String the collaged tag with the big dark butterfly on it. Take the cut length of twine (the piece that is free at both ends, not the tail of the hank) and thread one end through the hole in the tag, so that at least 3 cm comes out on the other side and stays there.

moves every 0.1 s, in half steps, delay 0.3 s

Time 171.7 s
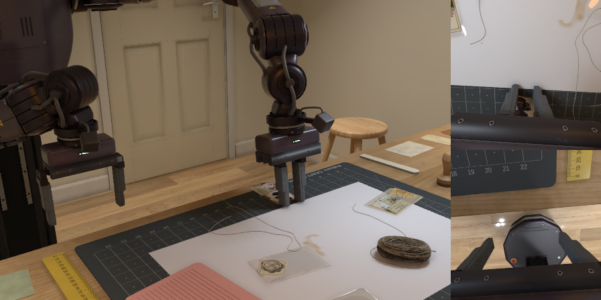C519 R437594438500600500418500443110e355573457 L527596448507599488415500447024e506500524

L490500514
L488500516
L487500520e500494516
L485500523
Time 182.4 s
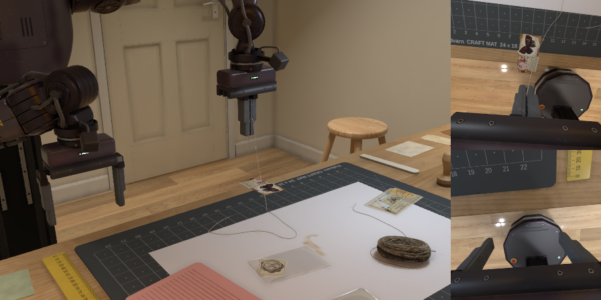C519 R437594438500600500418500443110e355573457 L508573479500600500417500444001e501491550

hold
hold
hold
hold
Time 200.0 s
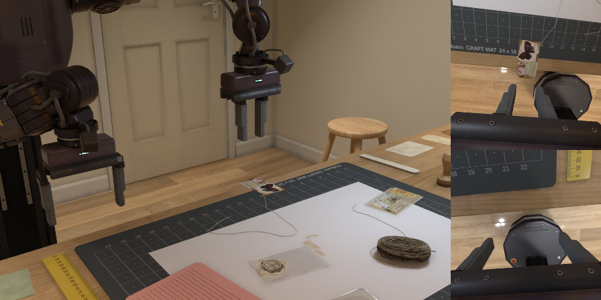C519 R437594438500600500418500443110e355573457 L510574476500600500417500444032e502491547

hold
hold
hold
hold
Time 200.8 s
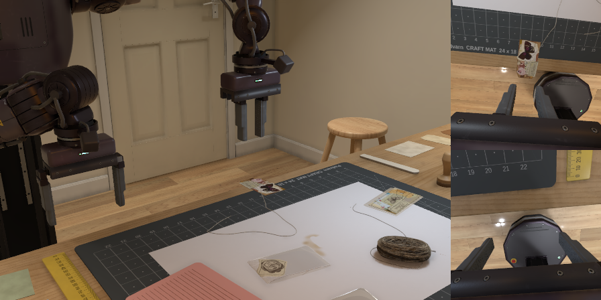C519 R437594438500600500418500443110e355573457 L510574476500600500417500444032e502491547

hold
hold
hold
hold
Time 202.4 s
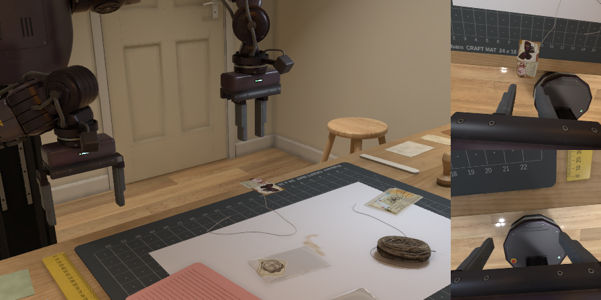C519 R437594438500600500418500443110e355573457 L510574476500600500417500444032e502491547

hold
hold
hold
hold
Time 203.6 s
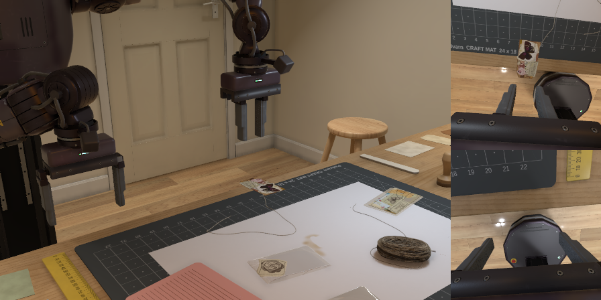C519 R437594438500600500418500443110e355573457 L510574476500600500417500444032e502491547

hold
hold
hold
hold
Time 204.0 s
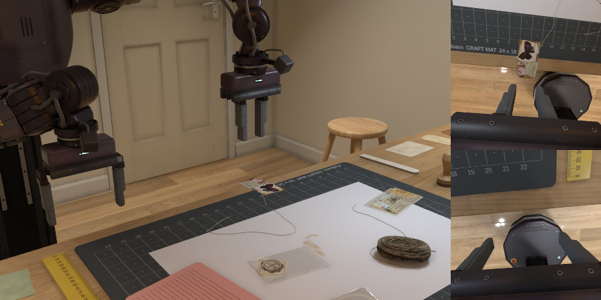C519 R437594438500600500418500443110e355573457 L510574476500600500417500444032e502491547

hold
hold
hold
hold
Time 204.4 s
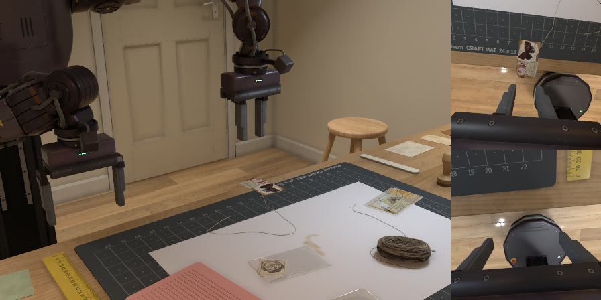C519 R437594438500600500418500443110e355573457 L510574476500600500417500444032e502491547

hold
hold
hold
hold
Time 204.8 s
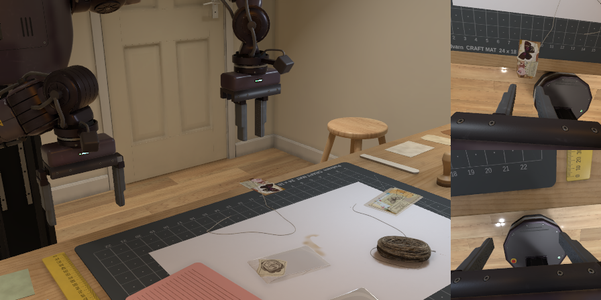C519 R437594438500600500418500443110e355573457 L510574476500600500417500444032e502491547

hold
hold
hold
hold
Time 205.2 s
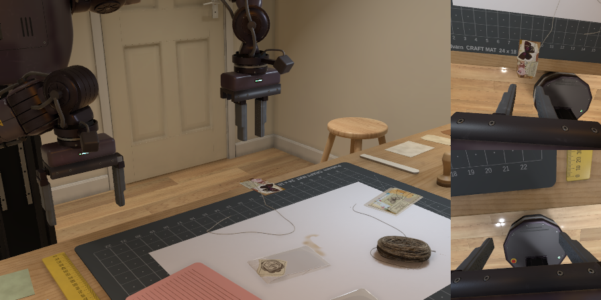C519 R437594438500600500418500443110e355573457 L510574476500600500417500444032e502491547

hold
hold
hold
hold
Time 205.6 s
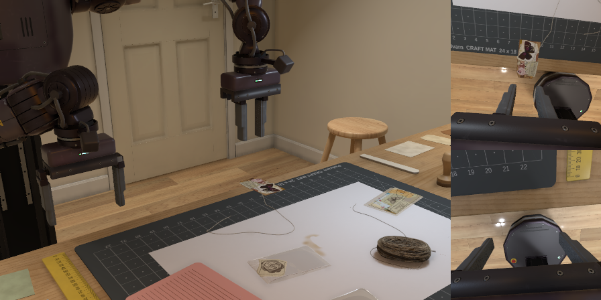C519 R437594438500600500418500443110e355573457 L510574476500600500417500444032e502491547

hold
hold
hold
hold
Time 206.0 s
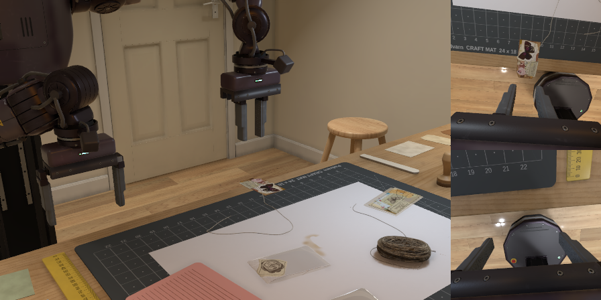C519 R437594438500600500418500443110e355573457 L510574476500600500417500444032e502491547

hold
hold
hold
hold
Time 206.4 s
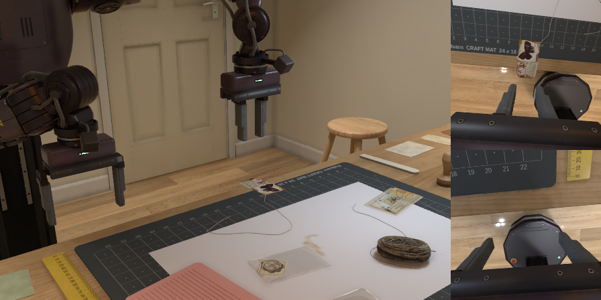C519 R437594438500600500418500443110e355573457 L510574476500600500417500444032e502491547

hold
hold
hold
hold
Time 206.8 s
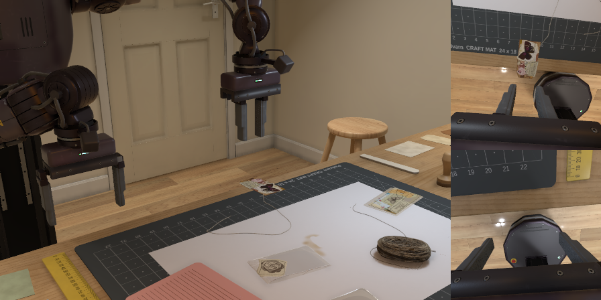C519 R437594438500600500418500443110e355573457 L510574476500600500417500444032e502491547

hold
hold
hold
hold
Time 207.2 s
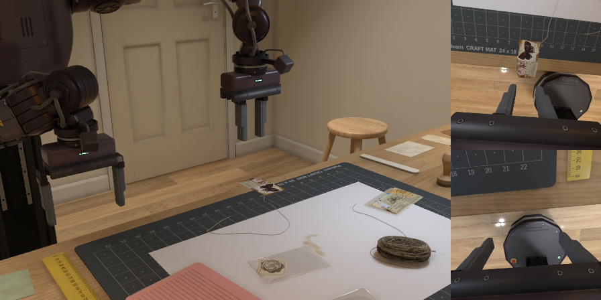C519 R437594438500600500418500443110e355573457 L510574476500600500417500444032e502491547

hold
hold
hold
hold
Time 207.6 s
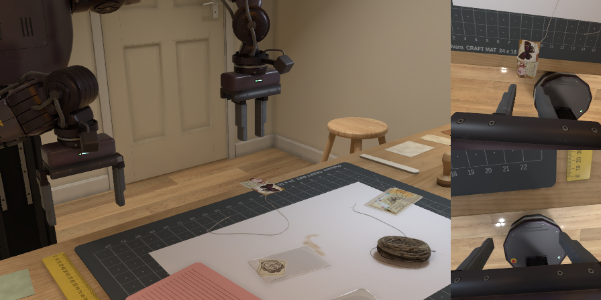C519 R437594438500600500418500443110e355573457 L510574476500600500417500444032e502491547

hold
hold
hold
hold
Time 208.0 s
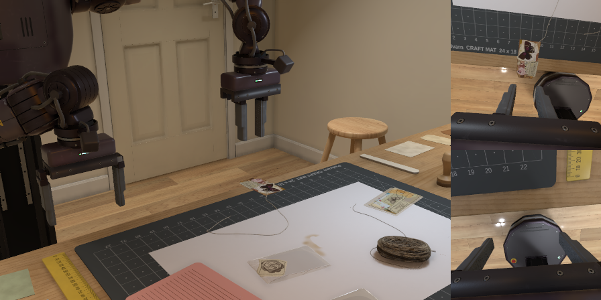C519 R437594438500600500418500443110e355573457 L510574476500600500417500444032e502491547

hold
hold
hold
hold
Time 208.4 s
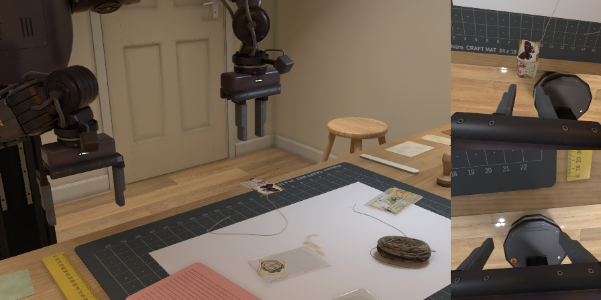C519 R437594438500600500418500443110e355573457 L510574476500600500417500444032e502491547

hold
hold
hold
hold
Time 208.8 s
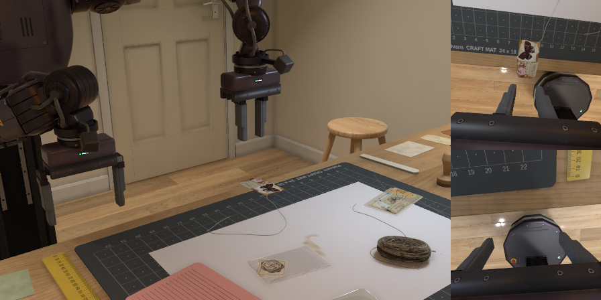C519 R437594438500600500418500443110e355573457 L510574476500600500417500444032e502491547

hold
hold
hold
hold
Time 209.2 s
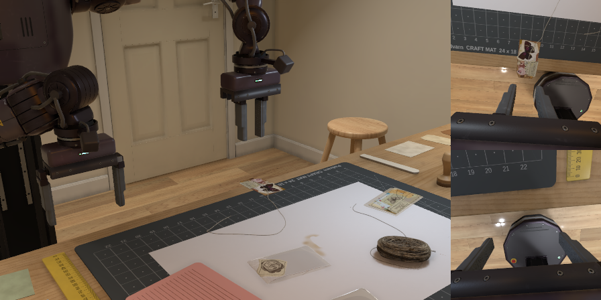C519 R437594438500600500418500443110e355573457 L510574476500600500417500444032e502491547

hold
hold
hold
hold
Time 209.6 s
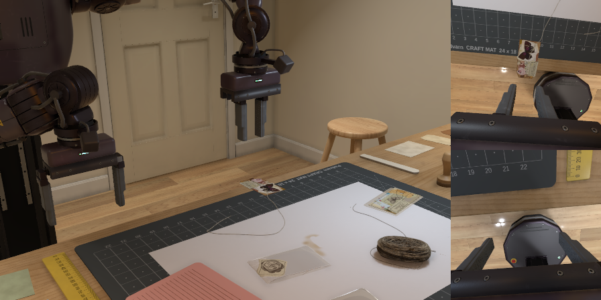C519 R437594438500600500418500443110e355573457 L510574476500600500417500444032e502491547

hold
hold
hold
hold
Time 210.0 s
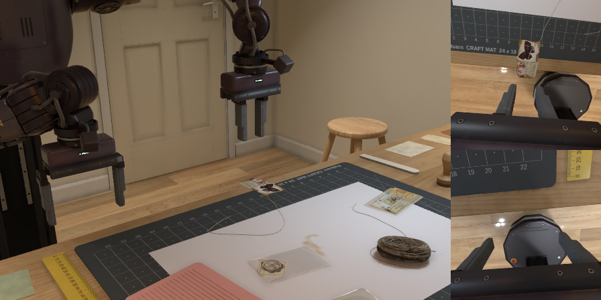C519 R437594438500600500418500443110e355573457 L510574476500600500417500444032e502491547

hold
hold
hold
hold
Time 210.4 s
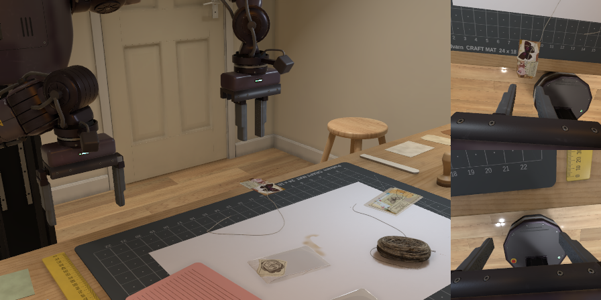C519 R437594438500600500418500443110e355573457 L510574476500600500417500444032e502491547

hold
hold
hold
hold
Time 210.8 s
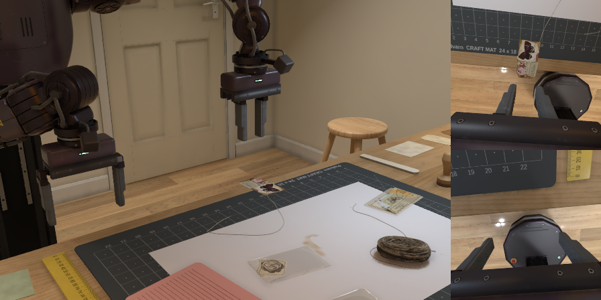C519 R437594438500600500418500443110e355573457 L510574476500600500417500444032e502491547

hold
hold
hold
hold
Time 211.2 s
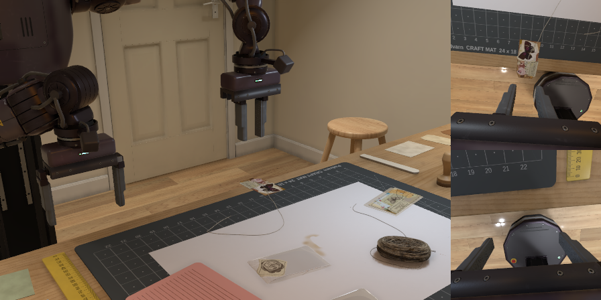C519 R437594438500600500418500443110e355573457 L510574476500600500417500444032e502491547

hold
hold
hold
hold
hold
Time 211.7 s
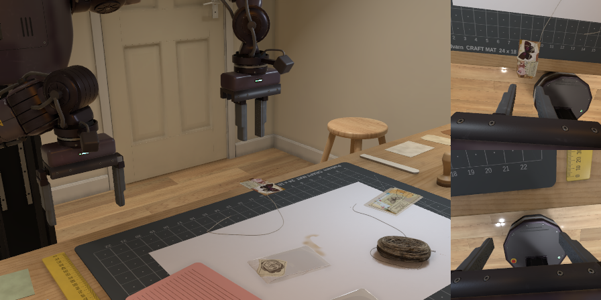C519 R437594438500600500418500443110e355573457 L510574476500600500417500444032e502491547

hold
hold
hold
hold
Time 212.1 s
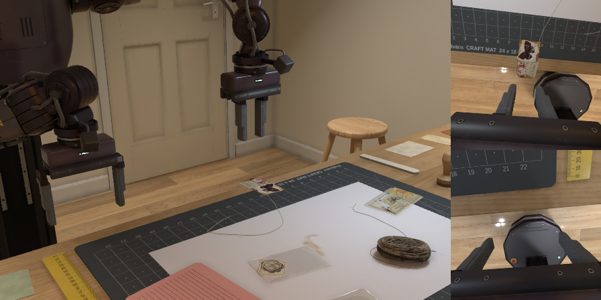C519 R437594438500600500418500443110e355573457 L510574476500600500417500444032e502491547

hold
hold
hold
hold
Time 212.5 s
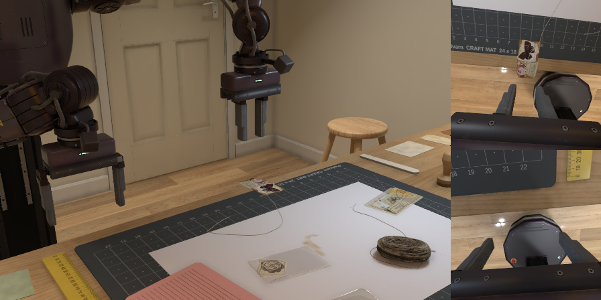C519 R437594438500600500418500443110e355573457 L510574476500600500417500444032e502491547

hold
hold
hold
hold
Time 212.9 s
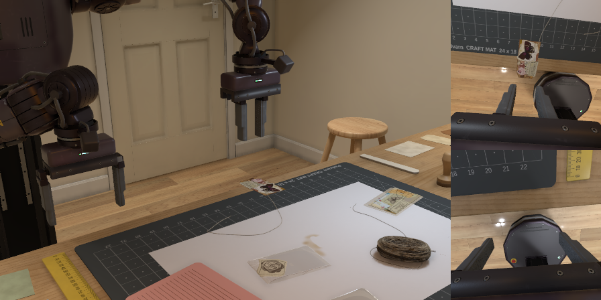C519 R437594438500600500418500443110e355573457 L510574476500600500417500444032e502491547

hold
hold
hold
hold
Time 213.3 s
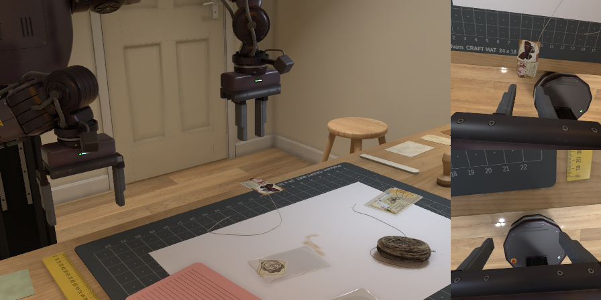C519 R437594438500600500418500443110e355573457 L510574476500600500417500444032e502491547

hold
hold
hold
hold
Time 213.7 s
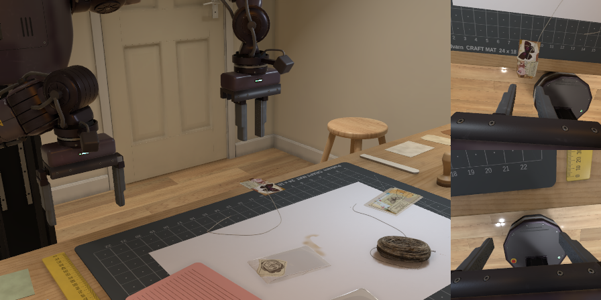C519 R437594438500600500418500443110e355573457 L510574476500600500417500444032e502491547

hold
L502510486500504500497
L507524467500508500500
L512536450500512500500
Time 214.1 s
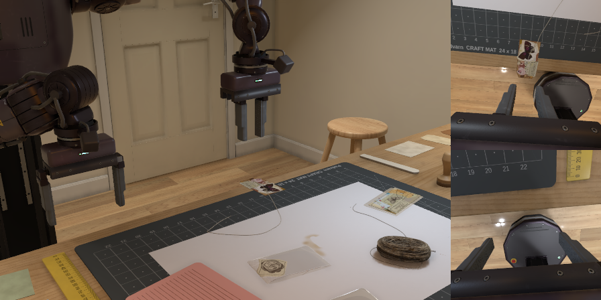C519 R437594438500600500418500443110e355573457 L510574476500600500417500444032e502491547

L517544441498516498500
L519546438498516498500
L517544439500514498497
L514544445500512500500
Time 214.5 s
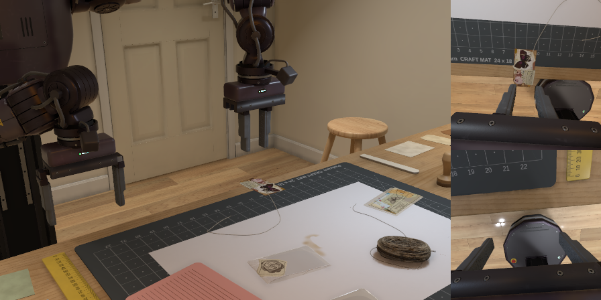C519 R437594438500600500418500443110e355573457 L512579470499600501414500448030e504490539

L513542453498510500497
L509534468e499508456
L503524483
L501514492500500498500
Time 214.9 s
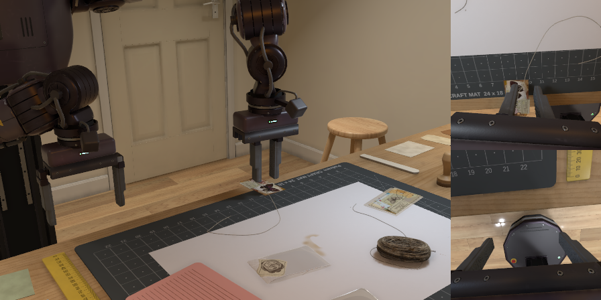C519 R437594438500600500418500443110e355573456 L516589456500600501409500458026e506492523

L500508498
L498502500
hold
hold
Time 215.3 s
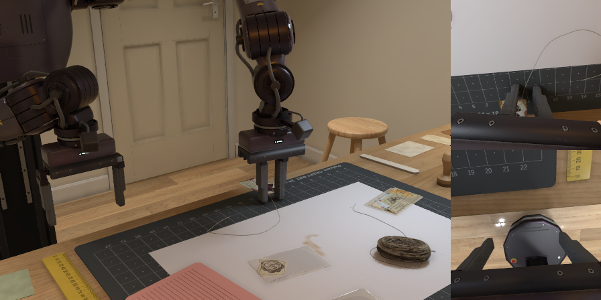C519 R437594438500600500418500443110e355572457 L518596451500600500408500460023e506493517

L498498500500500500497
L498498500500500500496
hold
L496498501500500500497
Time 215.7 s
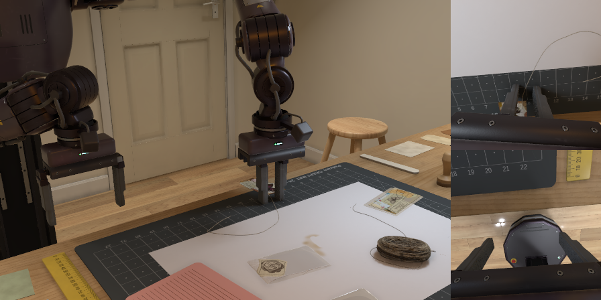C519 R437594438500600500418500443110e355572457 L518596452500600500408500460023e506494517

hold
L498498500500500500497
hold
L498498500500500500497
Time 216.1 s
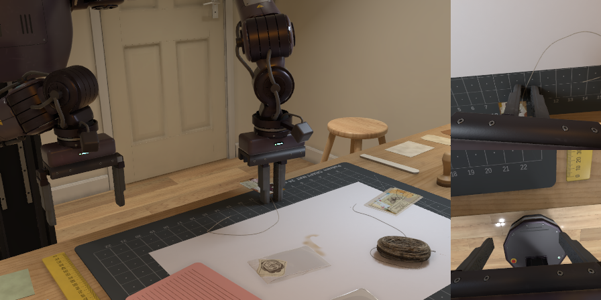C519 R437594438500600500418500443110e355572457 L518596451500600500408500460016e506494517

hold
L498498500500500498497
hold
L496498503500500500497
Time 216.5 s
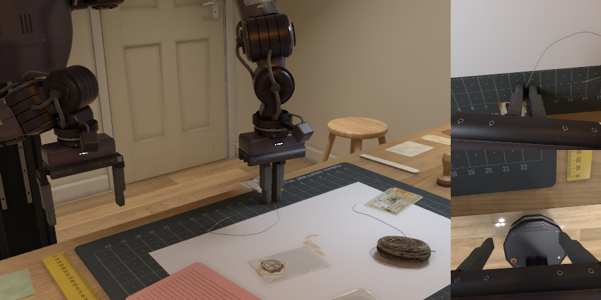C519 R437594438500600500418500443110e355572457 L518596451500600500408500460010e506494517

hold
L498498500
hold
L498498500
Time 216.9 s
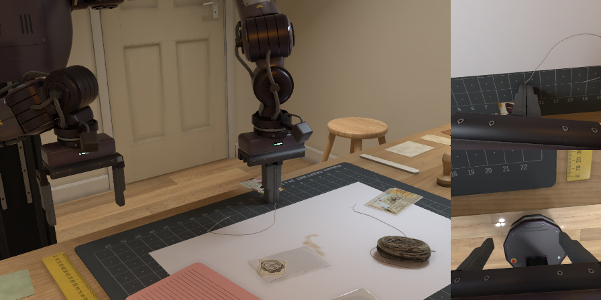C519 R437594438500600500418500443110e355572457 L518596451500600500408500460000e506494517

hold
hold
hold
hold
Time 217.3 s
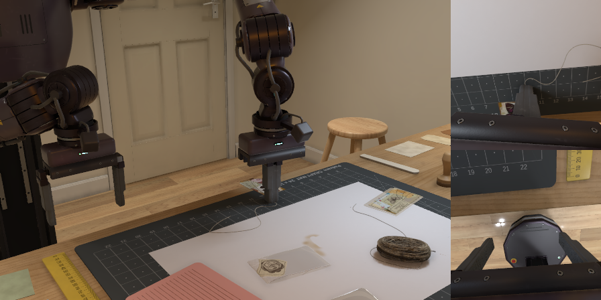C519 R437594438500600500418500443110e355572457 L518596451500600500408500460000e506494517

hold
hold
hold
hold
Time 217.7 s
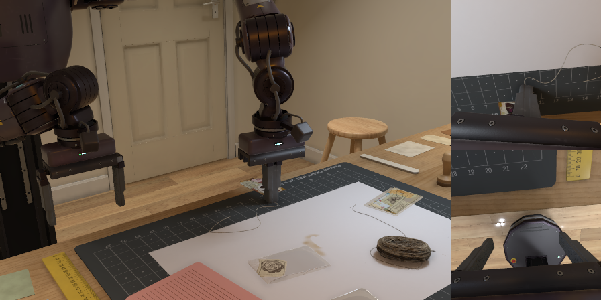C519 R437594438500600500418500443110e355572457 L518596451500600500408500460000e506494517

hold
hold
hold
hold
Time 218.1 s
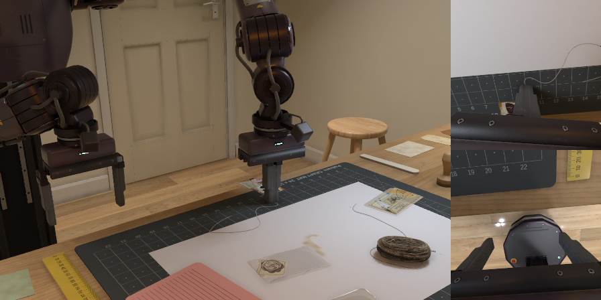C519 R437594438500600500418500443110e355572457 L518596452500600500408500460000e506494517

hold
hold
hold
hold
